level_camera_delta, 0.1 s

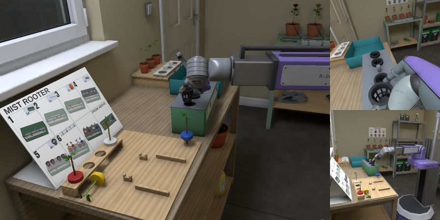R 69 420 1039, -48 71 52, 76 3 65, 25, tips 13 14 122, 15 74 123, 7 33 70, -8 29 64, -17 31 56. Camera 616, -2 44 90, 100 5 0

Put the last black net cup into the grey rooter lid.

R511512510501502499485t502516497i502485498m500500501r500500500l501500501
